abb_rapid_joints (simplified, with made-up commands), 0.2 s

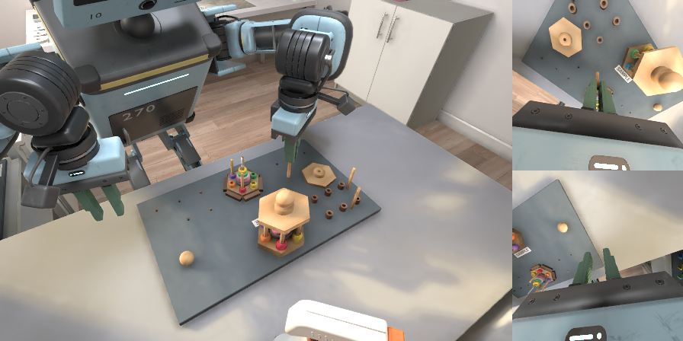R joints 149 47 -91 106 -70 101 -100, 487 -226 166, 0 0 -100, -34 -94 0, 21. L joints 140 27 -86 88 102 -101 87, 550 120 140, 0 1 -100, 41 -91 0, 6. Torso joints 271. Base. Camera 850 -210 531, -56 44 -71, 62 79 1
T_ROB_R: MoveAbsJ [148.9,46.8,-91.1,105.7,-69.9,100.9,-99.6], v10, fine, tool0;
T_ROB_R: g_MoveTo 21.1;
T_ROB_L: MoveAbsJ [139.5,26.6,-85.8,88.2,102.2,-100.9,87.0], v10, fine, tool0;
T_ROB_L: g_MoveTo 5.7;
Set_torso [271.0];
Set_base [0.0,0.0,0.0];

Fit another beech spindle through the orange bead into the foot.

T_ROB_L: MoveAbsJ [141.8,24.2,-86.1,92.7,105.5,-99.4,103.2], v300, fine, tool0;
T_ROB_L: g_MoveTo 0.5;
Set_base [0.0,0.1,0.0];
